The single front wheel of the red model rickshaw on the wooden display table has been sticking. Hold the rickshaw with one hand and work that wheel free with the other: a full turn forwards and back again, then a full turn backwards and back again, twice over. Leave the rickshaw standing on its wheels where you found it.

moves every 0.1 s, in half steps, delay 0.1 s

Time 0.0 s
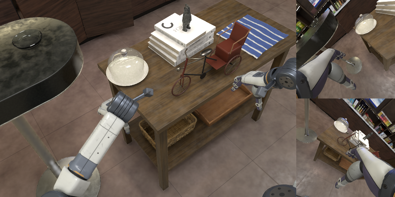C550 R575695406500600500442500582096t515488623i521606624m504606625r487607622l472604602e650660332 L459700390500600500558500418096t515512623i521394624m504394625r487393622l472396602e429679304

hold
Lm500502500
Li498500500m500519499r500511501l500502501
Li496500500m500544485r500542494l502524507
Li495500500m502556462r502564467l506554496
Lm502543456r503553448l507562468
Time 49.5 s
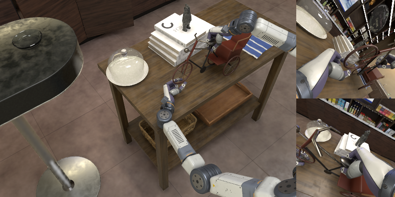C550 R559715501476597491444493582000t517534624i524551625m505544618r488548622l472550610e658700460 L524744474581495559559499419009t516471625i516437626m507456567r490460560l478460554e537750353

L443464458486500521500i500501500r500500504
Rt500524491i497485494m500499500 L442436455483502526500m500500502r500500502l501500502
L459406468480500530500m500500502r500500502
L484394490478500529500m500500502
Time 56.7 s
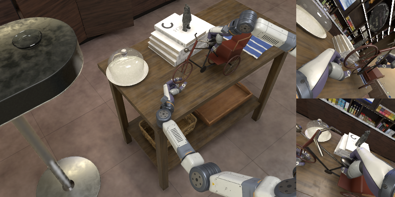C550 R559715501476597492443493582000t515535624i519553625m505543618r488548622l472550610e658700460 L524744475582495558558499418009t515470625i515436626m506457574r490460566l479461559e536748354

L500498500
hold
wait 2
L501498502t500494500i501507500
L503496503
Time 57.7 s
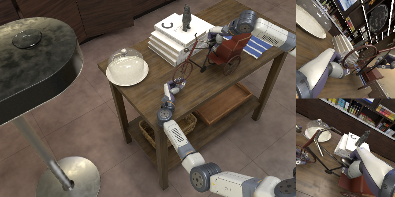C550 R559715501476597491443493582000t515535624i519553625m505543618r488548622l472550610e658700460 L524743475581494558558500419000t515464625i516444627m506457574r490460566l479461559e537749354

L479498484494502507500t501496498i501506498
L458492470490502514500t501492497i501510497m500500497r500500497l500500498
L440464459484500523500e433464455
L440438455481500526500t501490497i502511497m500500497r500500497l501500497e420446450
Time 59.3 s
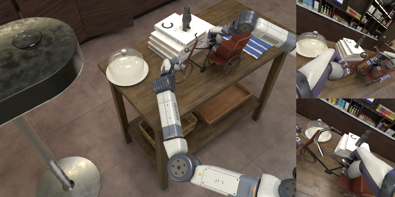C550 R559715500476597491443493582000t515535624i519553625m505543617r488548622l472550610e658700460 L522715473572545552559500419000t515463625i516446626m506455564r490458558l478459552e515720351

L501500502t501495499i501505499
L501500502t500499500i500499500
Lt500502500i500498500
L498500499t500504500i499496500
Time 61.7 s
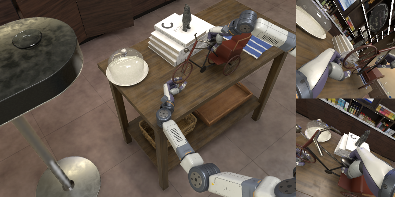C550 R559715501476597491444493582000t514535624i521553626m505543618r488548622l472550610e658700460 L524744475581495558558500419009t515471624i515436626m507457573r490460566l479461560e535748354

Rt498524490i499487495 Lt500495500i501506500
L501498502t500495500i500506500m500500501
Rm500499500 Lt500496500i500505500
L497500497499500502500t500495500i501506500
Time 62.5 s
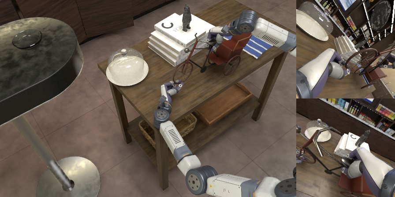C550 R559715500476597491444493582000t515535624i523553625m505543618r488548622l472550610e659700460 L519743471581502559559500419000t515465625i516447626m507457574r490460565l479461559e533747351

L457408468480500530500t501492498i501504498m500500497r500500497
L485394488480502530500i501504498m500500497r500500497l501499498
L521396514478502529500i501504498m500500497l500500498
Rt499524491m500501500 L545408533478500527500m500500497r500500497l500500498e465408522
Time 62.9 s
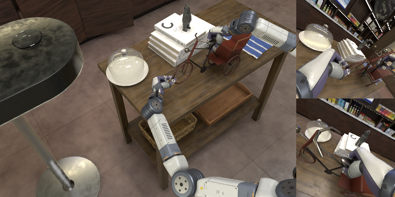C550 R559715500476597491444493582000t515535624i523553625m505543618r488548622l472550610e659700460 L512725466578526556559500419000t515465625i517448626m507457570r490460562l479460556e519735344

L555440542483500524500i500504498m500500497l500500498
L550466538487500519500
L533490525m500500497r499499498l500499498
L512496509497500503500
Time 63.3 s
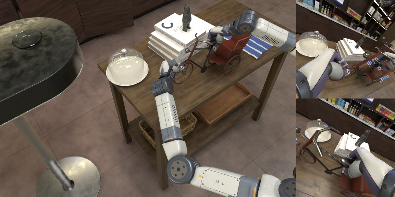C550 R560715501476597491444493582000t515535624i523552625m505543618r488548622l472550610e659700460 L522715473572545552559500419000t515465625i516448626m507457567r491460559l479460554e515720349

hold
Lt502491498i501504498m500499499r500498499l500499499
hold
Rt500524490m500499500
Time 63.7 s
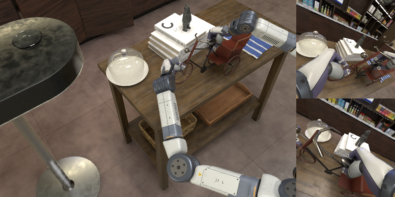C550 R559715500476597491444493582000t515535624i523552625m505544618r488548622l472550610e659700460 L522715473572546552559500419000t515465625i517448626m507456564r490458557l478459552e515719350

Lt500496499i500502500r500501500
L501502502t499500500i499500500m500501500
Lt500502500i500498501
L500502500t500505500i499496501
Lt500510499i498485500m500500503r500500502l500501502
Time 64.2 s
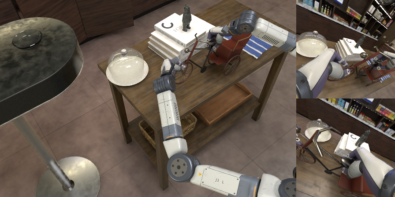C550 R559715500476597491444493582000t515535624i523553625m505543618r488548622l472550610e659700460 L523715474572545552559500419000t515466625i516446626m507456564r490459557l478459552e515719350

L497500497t500506500i498485499m500500506r500501504l500502504
Lt500501500i499492498l500501503
L500500500i500499499m500500503l501502503
L489504493503500497500i500503500m500500502r500500502l501501503
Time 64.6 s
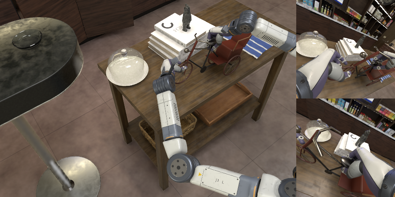C550 R559715501476597491444494582000t515535624i523553625m505543618r488548622l472550610e658700460 L522715473572545552559500419013t515473625i515433626m507457569r490460561l478460555e515719350

L470508480507500489500m499500502r500500502
Rt501524491m500499499 L449530466513500483500i500502500r500500502
L442560460517500476500m500500502r500500502l500500502
Rt502525489i497486494m500506504 L455590467520500472500m500500502r500500502
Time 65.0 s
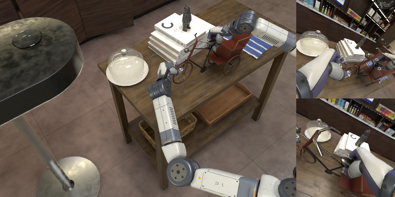C550 R559715501476597491444494582000t515535624i523553625m505543618r488548622l472550610e658700460 L517717470575538554559500419010t515471625i515435626m506457571r490460563l479461558e515723347

L477606484522500471500m500500502r500500502
Rt501524490i498487495m500499500 L512606509522500471500m500499502r500500502
L543598532520500470500
L558568545519500474500
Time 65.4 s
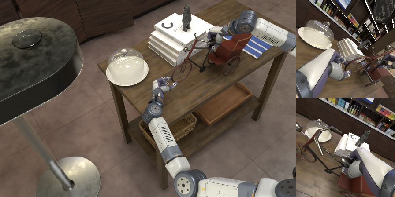C550 R559714500476597491444493582000t516536623i521553625m505544619r488548622l472550610e658700460 L512735466580515558558500419010t515471625i515436626m506457573r490460565l478462559e523740345

L559536543516500479500e556534540
L544512530510498486500e535518526
L521502514504498493500e514506510
Le503502503
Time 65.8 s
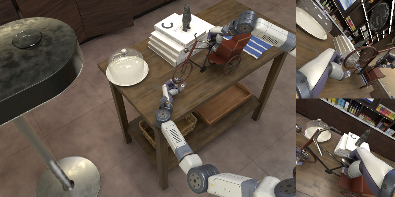C550 R560715501476597491444494582000t515536623i522554626m505543618r488548622l472550610e658700460 L523744474581496558559500419010t515471625i515436626m507456574r490460566l479461559e535748353

Rt501524490i498484494m500506504
hold
Rt501523490i497486494m500500499
hold
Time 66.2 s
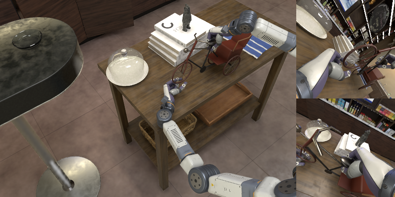C550 R559715501476597491444494582000t516536624i524553626m505544619r488548622l472550610e658700460 L524744475581495559559499419010t515471625i515436626m507456574r490460566l479461559e535749353

hold
hold
hold
hold
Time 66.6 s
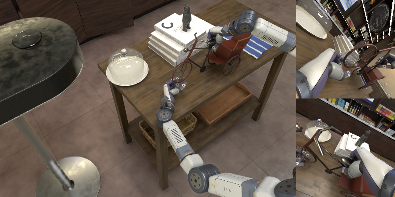C550 R559715501476597491444493582000t515536623i520553625m504544618r488548622l472550610e658700460 L524744475581495559559499419010t515471625i515436626m507456574r490460566l479461559e535749353

L499498502500502500500t500493500i501506500
L499498504502504501500
L501498504i501506500
L503500503501500498500t500494500i500506500
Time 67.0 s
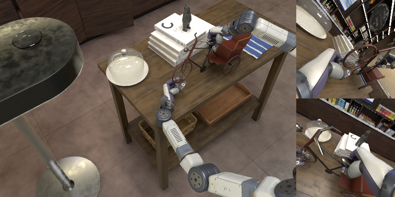C550 R559715501476597491443493582000t515536623i520553625m504544618r488548622l472550610e658700460 L524744475581495558558500418003t515466625i516440626m506456574r490460566l479461559e535748354

L502498501t500494500i500506500
L497500495499500502500t500494499i501507499
L477498484494500507500t501496498i501505498
L456492470490500514500t501492497i502509497m500500498r500500498l500499498
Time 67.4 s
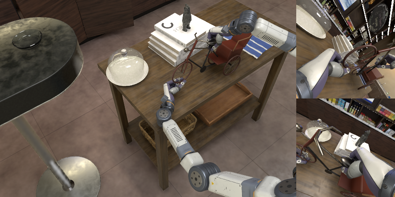C550 R559715501476597491443493582000t515536623i520553625m504544618r488548622l472550610e659700460 L524744475581494558558500418000t515462625i516443627m506456574r490460566l479461559e535748354

L439464457484500521500t501491497i502509497m500500497r500500497l501500497
L439436457480502528500l501499497
L457404468480500530500m500500497r500500497l501499497
Rt501522491i500487495m500499499 L487392488480500530500i501510497m500500497r500500497e435416479
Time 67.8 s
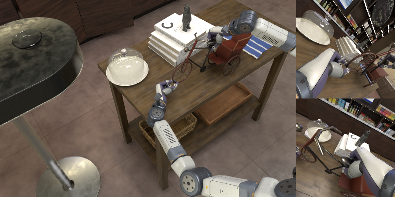C550 R559715501476597491443493582000t515536623i520553625m504544618r488548622l472550610e659700460 L513738468581511557558499418000t515461625i517444626m506456572r490460564l479461557e525741347

Rt501523491i500486495m500499500 L523394514480500530500e450408501
L549406534480502530500m500500497r500500497l500500498
Rt501524490i498485494m500505504 L559438543483502526500
L552468539487500519500m500500497r500499498l500499498
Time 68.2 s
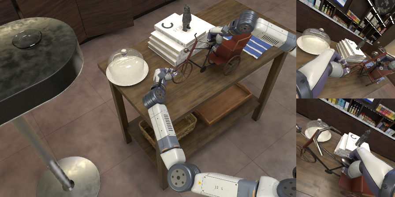C550 R559715501476597491444494582000t515536623i523553625m504543618r488548622l472550610e659700460 L516718469576536554558500418000t515461625i516444626m507456569r490460561l479460554e515724346

Rt501523491i497487495m500499500 L533492523491500510500
L509500506497500503500m500500497r500499499
L479506486506500493500
L458516470510500484500r499499499
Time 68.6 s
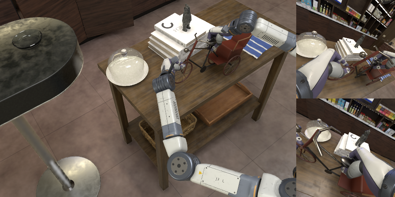C550 R559715501476597491444494582000t516536623i523553626m504543618r488548622l472550610e658700460 L522715474573546551557500418000t515462625i516444626m507456566r490459559l479459553e515718351

L442546460516500477500
L442574460519500474500
L463602476520500470500
L493610496521500468500
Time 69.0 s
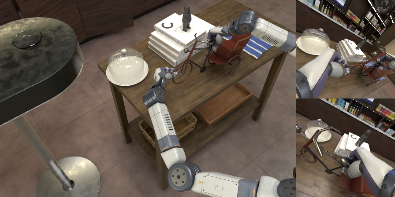C550 R559715501476597491444493582000t515536624i522553626m504543618r488548622l472550610e658700460 L513722467578531555558500418000t515462625i516444626m507456564r490458558l479459552e516728345

L532606521521500468500
L556588540522500471500
L563550544519500476500e563542542
L556522538513500481500
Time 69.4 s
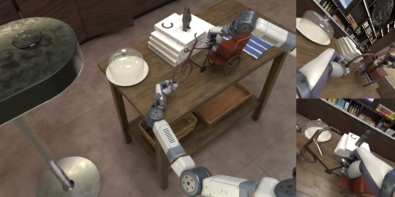C550 R559715501476597491444493582000t515536624i522553626m504543618r488548622l472550610e659700460 L516741470582505557557500418000t515462625i516444626m507456564r490458558l479459552e529744350

L533504523507500489500
hold
hold
hold
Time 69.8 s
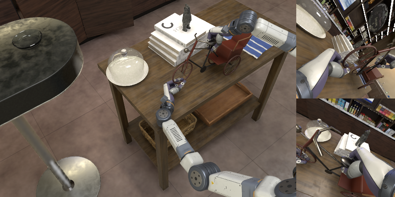C550 R559715501476597491444493582000t515536624i522553626m504543618r488548622l472550610e658700460 L524744475582494557557500418000t515462625i516444626m507456564r490458558l479459552e535748355

hold
L502498501t501494498i501507498
Rt502524491i498486495m501500499 Lt500498499i500502499
Lt500501500i500499500
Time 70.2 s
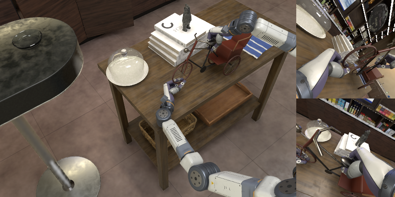C550 R559715501476597491444493582000t515536624i522553626m504543618r488548622l472550610e658700460 L524744475582494557557500418000t515462625i516444626m507456564r490458558l479459552e535747355

Lt500503500i500497500
L499502498t500505500i499495500
L493500494498500501500t500509499i499490499m500501504r500500502l500502502
L476498483494500507500t500506499i499493499m500500504l501502503
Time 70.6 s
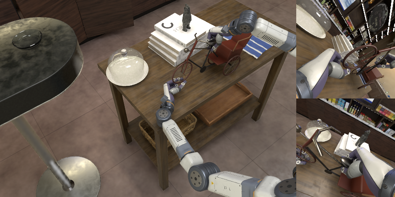C550 R559715501476597491444493582000t516535624i523554626m505543618r488548622l472550610e658700460 L524744475582494557557500418003t515466625i516441626m507456564r490458558l479459552e535747354

Ri496485494m499501501 L458490472490500514500t500503500m500500504r500501506l500502506
L442466460486500521500i499500500m500500502
L439436457483500526500i500501500m500500502r500501505l500500503
Rm500500501 L455408467480500530500m500500502r500500502l501500502
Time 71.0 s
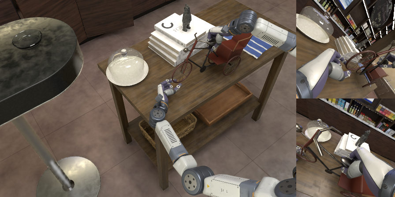C550 R559715501476597491444493582000t515536624i520554626m505543618r488548622l472550610e658700460 L515740469582507557557500418010t515471625i515435625m507457569r490459564l478461558e529744350

L485396488480500530500m500500502r500500502e434414476
L520392511480500530500m500500502
L544408530480500530500m500500502
L556438540481500524500m499500502
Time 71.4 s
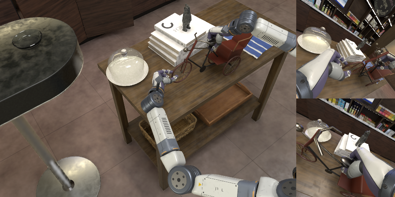C550 R559715501476597492443493582000t515535624i519554626m505543618r488548622l472550610e658700460 L514721468578532554558500418009t515471625i515436625m507457571r490459566l479461560e516728344

L550466538487500519500m499500502
L533490523493500511500m500500502
hold
hold
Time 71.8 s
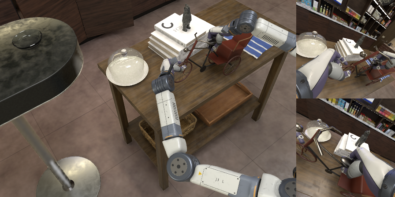C550 R559715501476597492443493582000t515535624i519554626m505543618r488548622l472550610e658700460 L522715474573545551558500418009t515471625i515436625m506457573r490459566l479461560e514718350

L498500499500500500500
Rt501524491i500486495m500500499 L500500500
hold
Lt500494500i500504500
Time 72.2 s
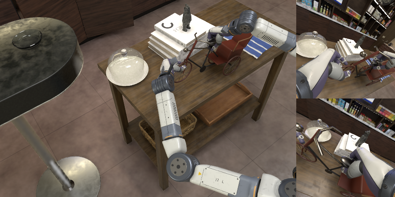C550 R559715501476597492443493582000t515536624i519554626m505543617r488548622l472550610e658700460 L522715474573545552558500418009t515471625i515436625m507457574r490459566l479461560e514718350

L499500502500502500500i500505500
L500500506498504499500t500494500i500505500
L502500507t500494500i500505500
L503500505t500495500i501505500
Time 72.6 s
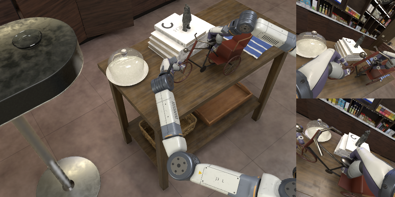C550 R559715501476597491443493582000t515536624i519554626m505543617r488548622l472550610e658700460 L522715474574545550556499417001t515465625i516440626m507457574r490459566l479461560e515718351

Lt500495500i501505500
L497500497t500498499i500502499
L479506486505500495500t501494498i501506498m500500499r500500499l500499499
L460514473509500488500t501492497i501508497m500500497r500500497l501500497
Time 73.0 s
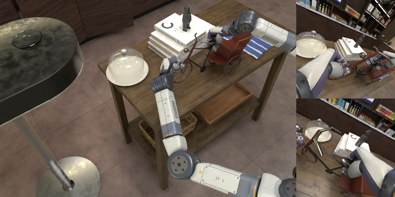C550 R559715501476597491443493582000t515536624i519554626m505543617r488548622l472550610e659700460 L522715474574545550556499417000t515462625i516443626m507457574r490459566l479461560e515717352

L444542462514500479500
L442570460517500474500t500492497m500500497r500500497l501500497
Rt501524490i500484493m500501501 L461598475520500470500m500500497r500500497l500500497
L489608495520500470500m500500497
